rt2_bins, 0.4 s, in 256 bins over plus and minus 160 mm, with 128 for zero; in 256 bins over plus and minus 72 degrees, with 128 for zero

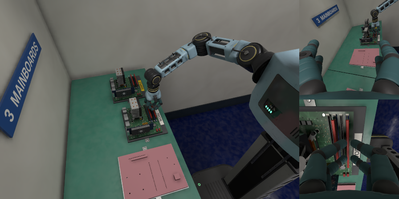R 413 -440 59, -2 0 -100, -100 0 2, 5, tips 19 -11 130, 19 10 131, -19 10 130, -19 -11 130. L 425 223 418, 38 -91 -18, -88 -30 -36, 112, tips 19 66 131, 19 -66 131, -19 -66 131, -19 66 131. Base. Camera 611 205 813, -18 -67 -72, -96 27 -1

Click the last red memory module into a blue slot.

0 91 129 171 128 128 128 141 128 112 129 128 144 128 128 143 129 128 113 129 128 128 128 128 128 128 0 128 128 128 128 128 128 128 128 128 128 128 128 128 128 128
